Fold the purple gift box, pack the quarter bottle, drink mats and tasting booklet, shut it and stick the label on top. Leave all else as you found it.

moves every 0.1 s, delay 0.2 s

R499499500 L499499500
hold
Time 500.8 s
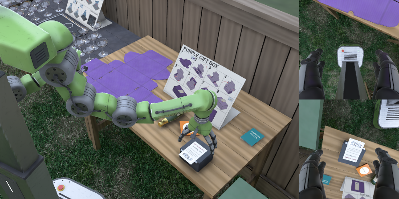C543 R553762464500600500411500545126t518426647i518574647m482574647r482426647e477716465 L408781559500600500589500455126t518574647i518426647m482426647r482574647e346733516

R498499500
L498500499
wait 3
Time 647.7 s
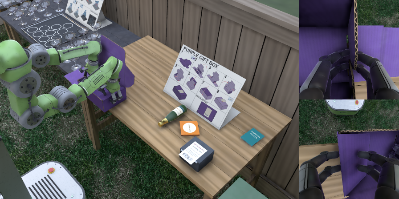C543 R446796571486598512433482572037t519472630i518525629m482526629r482473630e404737505 L411808614481598493435492576000t519509646i518495643m482495639r482508640e359731579

R500516500494500495500
Rt500499501
Rr500499500
hold
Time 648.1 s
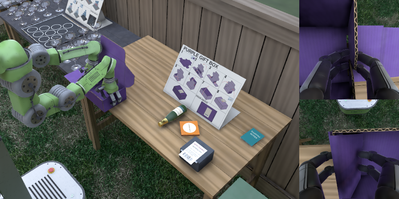C543 R446802570498600499432500573040t519471630i518527630m482528630r482472630e403739509 L411808614481598493435492576000t519509646i518495643m482494639r482508640e359731579

R500502500499500501500t500504500i500501501r500500501
R498502498496500504500t500504499i500496499m500496499r500505499
R496503495492500508500t500505498i500495498m500494498r500507498
R496503494490500510500i500494498m500493498
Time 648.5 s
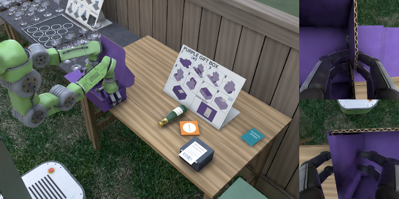C543 R446803570497600498432500573040t519472631i518528630m482529630r482472631e403739509 L411808614481598493435492576000t519509646i518495643m482494639r482508640e359731579

R496502494490500511500t500504499i500495499m500493498r500506498
R495502493491500511500t500504499i500495499m500494498r500506498
R495502493491500510500t500504499i500495499m500494499r500506498
R495503493490500510500t500505499i500495499m500493499r500507498e515490517
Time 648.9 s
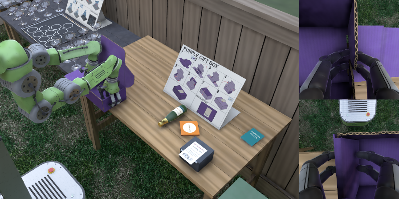C543 R444804567483597484432500573030t519476629i518522628m482524629r482477629e408734515 L411808614481598493435492576000t519509646i518495643m482494639r482508640e359731578

R495502494491500510500r500506499
R497501497494500506500t500502500i500499500m500497500r500503500
Ri500501501m500498500r500501501
Rt500499501i500502502m500499501r500500502
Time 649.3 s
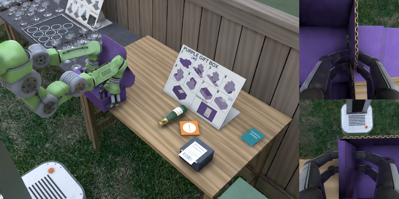C543 R442804564470591472432500573021t519480629i518517628m482521628r482481628e414729522 L411808614481598493435492576000t519509646i518495643m482494639r482508640e359731578

Ri500503502r500499502
Ri500501501m500498500r500501500
R501502499t500505497i500493496m500490496r500509495
R502502498t500509496i500488494m500486494r500514493
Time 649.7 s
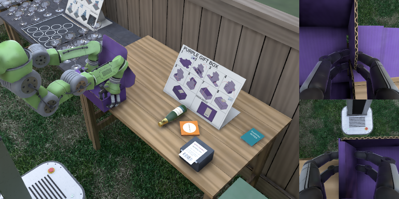C543 R441804563470591471432500573024t519479630i518519629m482522629r482480630e415728523 L411808614481598493435493576000t519509646i518495643m482494639r482508640e359731578

R503502498t500509496i500488494m500485493r500514493
R504501497t500510496i500486494m500482492r500515493
R504501496i500485493m500481492r500515493
R504502495499500500500i500484492m500480490r500515492
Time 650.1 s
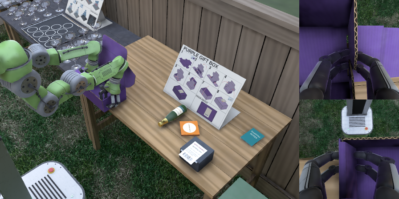C543 R442804563469591471431500573020t519482629i518518628m482522629r482482629e415728523 L411808614481598493435493576000t519509646i518495643m482494639r482508640e359731578

R505502495t499509495i500482491m500478489r500516491
R505502494t499509495i500481490
R505502493t500510494m500477488r500516490
R505502494i500482490r500516491
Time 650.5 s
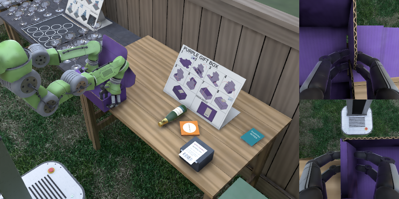C543 R442804563469591471431499573018t518484629i518518629m482521629r482484629e416728522 L411808614481598493435493576000t519508646i518495643m482494639r482507640e359731578

Rt500507496m500483491
R503499498499500499500t500508497i500484492m500485493r500515493
R501499499496499498500i500483492m500484493
R501501499494498496500i500482491m500483492r500515492
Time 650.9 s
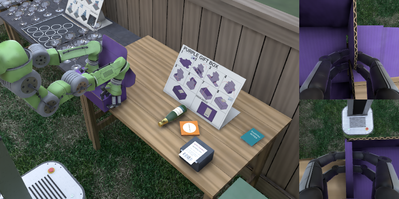C543 R443805561469590471432500573006t518490626i518511626m482512626r482490626e416729522 L411808614481598493435493576000t519508646i518495643m482494639r482508640e359731578

R500502499495499497500t500508495i500482489r500516490
Rt500509494m500483490
hold
hold
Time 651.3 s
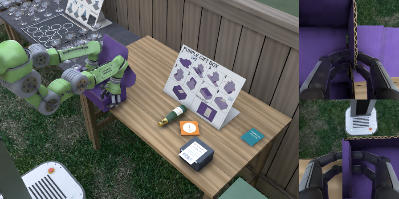C543 R443804561473590465431507572005t519490628i518511628m482511627r482490628e416728524 L411808614481598493435493576000t519509646i518495643m482494639r482508640e359731578

R501505499t500506496i500487492m500487494r500512493
R501509499t500504497i500490494m500490496r500509495
R501512498t500503498i500492495m500493497r500507496
R501514498t500503498i500494497m500494497r500506496
R501515498t500502500i500495499m500495498r500505498
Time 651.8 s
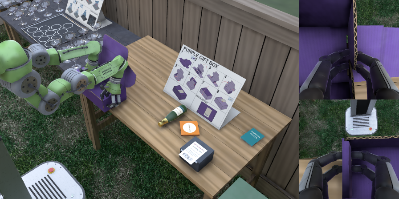C543 R443805561473590465430507572006t519489628i518511627m482511627r482490628e416728525 L411808613481598493435493576000t519509646i518495643m482494639r482508640e359731579

R500514498t500501500i500496500m500496499r500504499
R500514498
R500515498i500497499r500503499
R499516497m500497499
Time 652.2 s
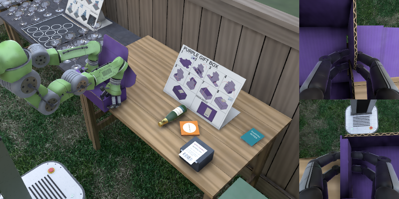C543 R444807562474590466431507572006t519489628i518511627m482512627r482490627e416729525 L411808613481598493435493576000t519509646i518495643m482494639r482508640e359731579

R498517496t500501500
R498517496r500503499
Ri500498499
Rm500498499
